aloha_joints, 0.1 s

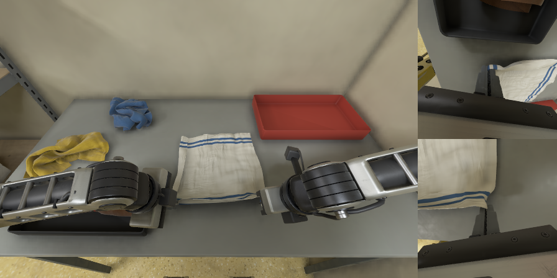R joints 87 52 -122 142 -136 65 92, 289 -148 44, 24 14 -96, 17 -98 -9, 2. L joints 40 46 -73 138 40 -85 -12, 291 93 44, 23 -22 -95, 97 -7 25, 2. Torso joints 416. Base. Head 0 49. Camera 118 0 486, 66 0 -75, 0 -100 0
[0.701, 0.797, -1.278, 2.413, 0.700, -1.492, -0.213, 0.02, 1.511, 0.905, -2.127, 2.471, -2.373, 1.140, 1.607, 0.02, 0.416, 0.000, 0.000, 0.000, -0.001, 0.850]

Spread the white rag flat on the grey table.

[0.666, 0.771, -1.327, 2.416, 0.661, -1.539, -0.182, 0.00, 1.477, 0.897, -2.162, 2.465, -2.356, 1.113, 1.604, 0.00, 0.417, 0.000, 0.000, 0.000, -0.001, 0.853]
